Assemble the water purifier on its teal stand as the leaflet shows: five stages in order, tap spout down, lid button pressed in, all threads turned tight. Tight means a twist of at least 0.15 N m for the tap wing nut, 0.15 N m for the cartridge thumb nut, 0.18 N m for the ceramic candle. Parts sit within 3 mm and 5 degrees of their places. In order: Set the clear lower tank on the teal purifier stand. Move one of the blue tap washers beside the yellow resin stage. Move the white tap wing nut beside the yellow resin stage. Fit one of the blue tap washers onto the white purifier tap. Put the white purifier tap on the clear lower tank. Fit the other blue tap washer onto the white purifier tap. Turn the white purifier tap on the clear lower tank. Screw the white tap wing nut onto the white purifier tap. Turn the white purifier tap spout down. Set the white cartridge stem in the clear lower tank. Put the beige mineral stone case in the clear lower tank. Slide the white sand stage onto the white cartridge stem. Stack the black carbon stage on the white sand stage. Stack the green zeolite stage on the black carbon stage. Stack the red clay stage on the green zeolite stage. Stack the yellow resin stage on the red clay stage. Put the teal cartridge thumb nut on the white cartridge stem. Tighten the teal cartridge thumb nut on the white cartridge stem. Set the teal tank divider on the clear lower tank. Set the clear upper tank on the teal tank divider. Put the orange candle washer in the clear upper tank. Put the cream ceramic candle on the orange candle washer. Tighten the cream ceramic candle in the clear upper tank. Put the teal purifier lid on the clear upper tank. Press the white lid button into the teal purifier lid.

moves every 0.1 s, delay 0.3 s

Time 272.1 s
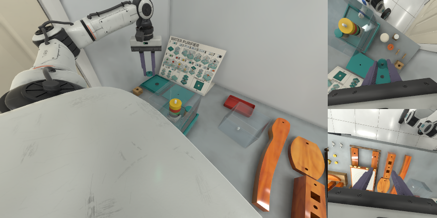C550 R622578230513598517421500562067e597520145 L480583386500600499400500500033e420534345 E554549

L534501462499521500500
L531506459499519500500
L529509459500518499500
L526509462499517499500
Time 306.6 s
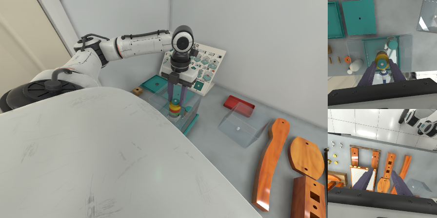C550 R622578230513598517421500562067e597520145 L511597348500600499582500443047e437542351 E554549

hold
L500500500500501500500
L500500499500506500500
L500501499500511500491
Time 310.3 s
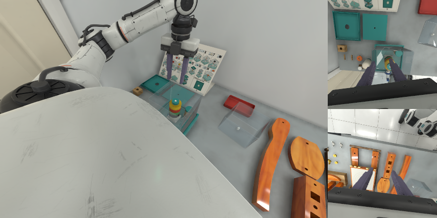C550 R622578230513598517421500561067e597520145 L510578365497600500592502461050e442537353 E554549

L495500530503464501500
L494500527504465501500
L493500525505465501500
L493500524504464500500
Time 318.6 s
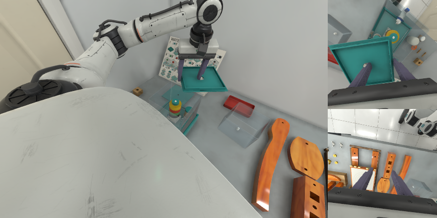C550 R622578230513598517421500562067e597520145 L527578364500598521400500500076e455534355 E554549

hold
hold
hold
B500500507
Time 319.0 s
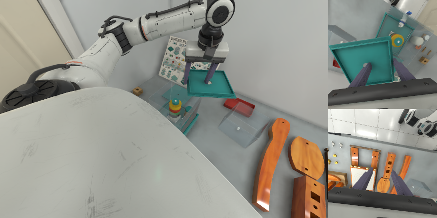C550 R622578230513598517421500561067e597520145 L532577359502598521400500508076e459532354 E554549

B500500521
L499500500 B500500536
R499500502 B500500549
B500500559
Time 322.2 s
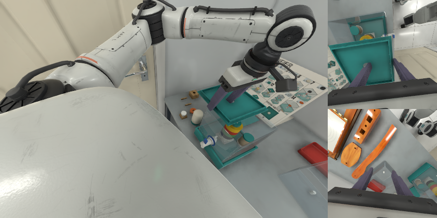C550 R622578230513598517421500561067e597520145 L550581328492598519407499462076e488521347 E554549

L511498472498500501500e520490488
L513499467497499501500e524496486
L512503470497500501500e523501487
L509506478498500501500e516502491
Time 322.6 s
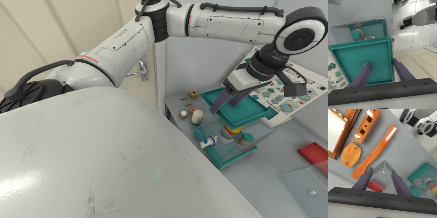C550 R622578230513598517421500562067e597520145 L552581323490598518407498462076e490518346 E554549

R500500500 L504508488
L502508497
L502504503
L502501506
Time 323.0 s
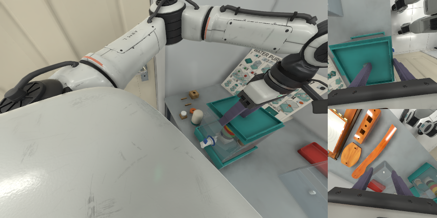C550 R622578230513598517421500561067e597520145 L556583312488598514408494462076e499518341 E554549

L501502505501500499500
L501504502503500498500
L501504501504500498500
L501504500503500499500
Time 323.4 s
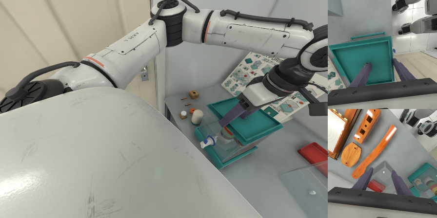C550 R622578230513598517421500561067e597520145 L557585313488598514408494462076e500519341 E554549

L500505499502500499500
L500505499
L500502499
hold
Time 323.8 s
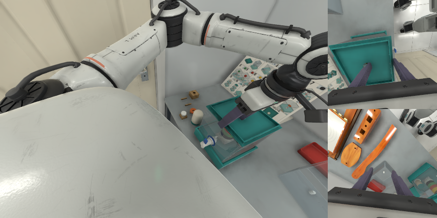C550 R622578230513598517421500562067e597520145 L557587313490598518408498462076e500519340 E554549

hold
L499501499499500501517
hold
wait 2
L500501500
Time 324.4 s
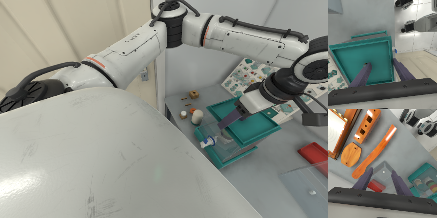C550 R622578230513598517421500562067e597520145 L557588312491598519408499461076e500520341 E554549

hold
L500496501500500500500
L501488501501500499500
L501480501
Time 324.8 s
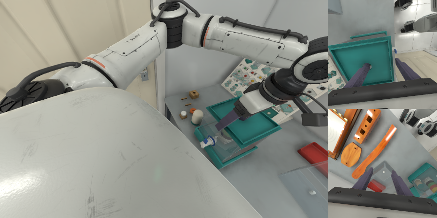C550 R622578230513598517421500562067e597520145 L557588312490598518408498461093e500520340 E554549

L500474500e498484497
L500474500e497477495
L500479500e498480495
L500486500e499488497
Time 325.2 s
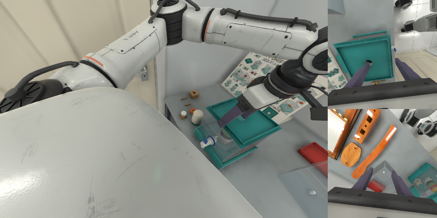C550 R622578230513598517421500562067e597520145 L557583312491598519408499461093e500518340 E554549

hold
L500499500
hold
hold
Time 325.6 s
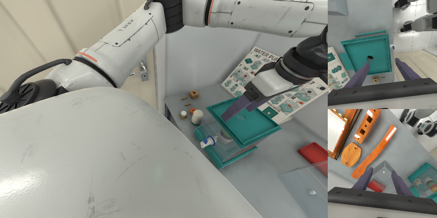C550 R622578230513598517421500561067e597520145 L557574313491598519408499461093e499510339 E554549

B500500495
B500500482
R500500499 B500500464
L501500499 B500500449
R500500498 B500500441
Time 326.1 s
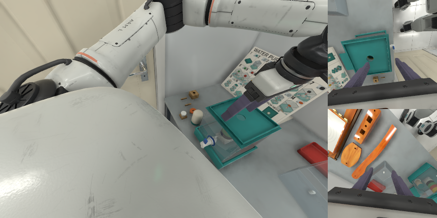C550 R622578230513598517421500562067e597520145 L557574312491598519408499461093e499510338 E554549

R500500499 L501500499 B500500442
B500500449
B500500463
R500500501 L499500501 B500500481
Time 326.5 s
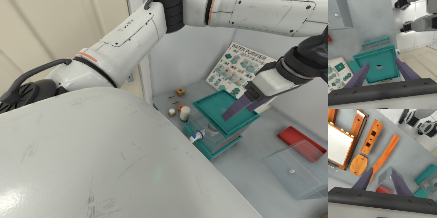C550 R622578229513598517421500562067e597520145 L557574312491598519408499461093e499510338 E554549

hold
R499500502 L499501502
hold
R500500500
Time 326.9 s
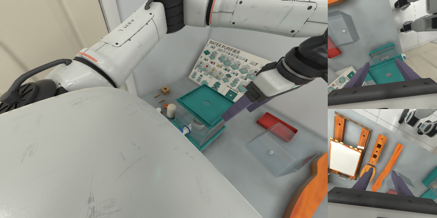C549 R622578229513598517421499561067e597520145 L558574312491598519408499461093e499510338 E554549

hold
hold
L508501503502508499500
L517501506504517499500
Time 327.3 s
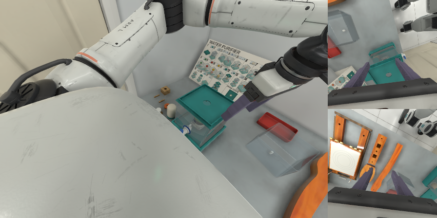C550 R622578230513598517421500561067e597520145 L557574313491598519408499461093e499510338 E554549

L525502508505525498500
L531502510506531497500
L534503511507534497500
L536504511508534497494e503501498
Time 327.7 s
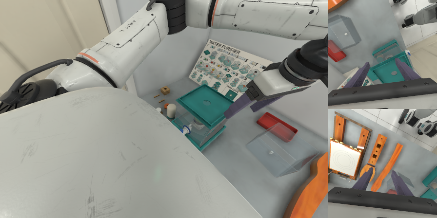C550 R622578230513598517421500562067e597520145 L562574314496597524402501478093e501510338 E554549

L539507509507534496500e503503499
L541510508507534496482e504508500
L543517507507534497500e506512499
L546523505507532497465
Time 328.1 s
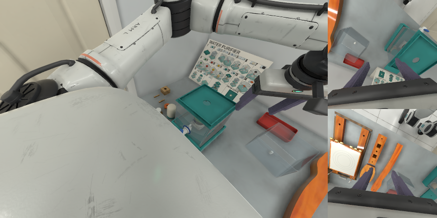C550 R622578230513598517421500562067e597520145 L575576318512594531403505522093e503512336 E554549

L546529503506528497500
L544532501505524497484
L541533500504520497500
L536532499503517497500
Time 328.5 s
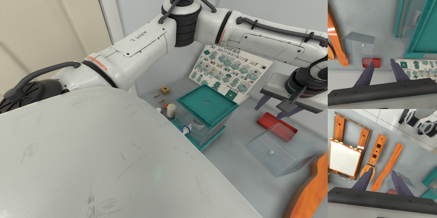C550 R622578230513598517421500562067e597520145 L597584322533590529429503571058e506517335 E554549

L524528499502511498500
L511522500501505498500
L503512500
L501504500500500499497
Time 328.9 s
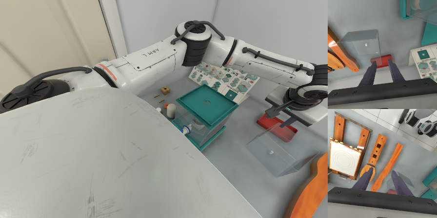C550 R622578230513598517421500562067e597520145 L613598322543587523453500588042e513528331 E554549

hold
hold
hold
hold
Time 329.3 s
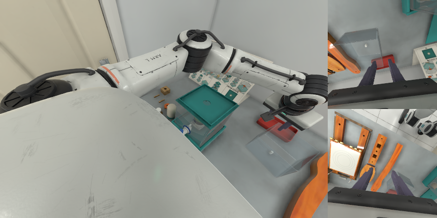C550 R622578230513598517421500561067e597520145 L615603322545587523455500589042e515532330 E554549

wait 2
L501508500e502501498
L501518500e503506497
L501527500500501501500e503512496
L501532500
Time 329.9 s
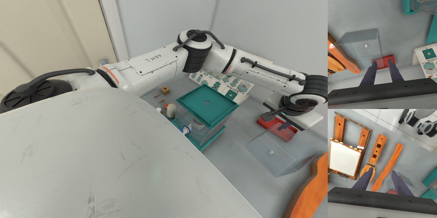C550 R622578230513598517421500562067e597520145 L615603322545587523455500589039e515532330 E554549

L500534500
L500533500
L500526500
L500518500
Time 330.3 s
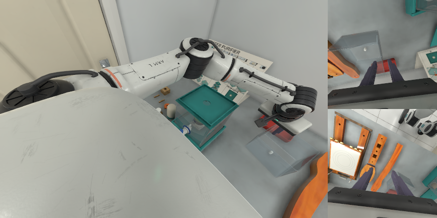C550 R622578230513598517421500562067e597520145 L616612322544587522455500589039e516537328 E554549

L500508500
hold
hold
L500500500500500500461
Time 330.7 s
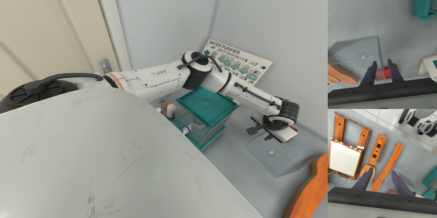C550 R622578230513598517421500562067e597520145 L616625322544587522455500589039e517544326 E554549

hold
hold
hold
hold
hold
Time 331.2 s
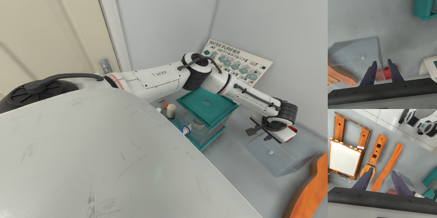C550 R622578230513598517421500562067e597520145 L616626322544587522455500589036e517544326 E554549

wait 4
L499500499
hold
hold
hold
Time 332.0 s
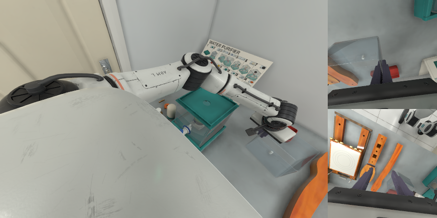C550 R622578230513598517421500562067e597520145 L616626322544587522455500589003e517544326 E554549

L500491500
L499479501e498486505
L498463501e495476509
L494452503e489473514
L489447505e484472517
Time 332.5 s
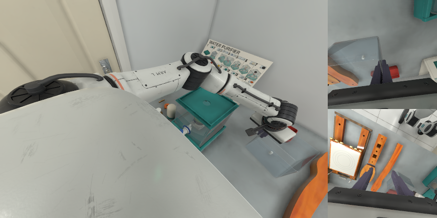C550 R622578230513598517421500562067e597520145 L615625322544587522455499589003e517543326 E554549

L484448506e481471518
L483447507e480470516
L482447507e480473514
L482448508e478475513
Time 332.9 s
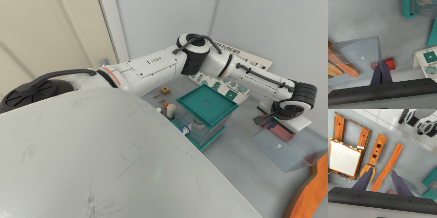C550 R622578230513598517421499561067e597520145 L612606323544587523456499590003e513532331 E554549

L481449509499500499500e477475512
L475452511e474478513
L469456512e470481514
L464464515e464485516
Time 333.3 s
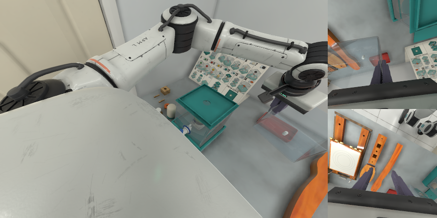C550 R622578230513598517421499561067e597520145 L604584326544587523456499590003e504520338 E554549

L461473516e461490516
L467482514
L476490510499501500500
L488495505
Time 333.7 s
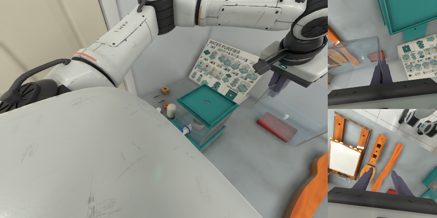C550 R622578230513598517421499561067e597520145 L591566331544587522456499590003e491512344 E554549

hold
hold
hold
B500500501
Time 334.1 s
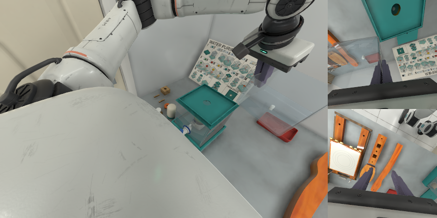C550 R622578230513598517421499561067e597520145 L580561336544587522457499590003e480511348 E554549

B500500510
B500500527
R499500501 L498499501499499499500 B500500544
R499500502 B500500556
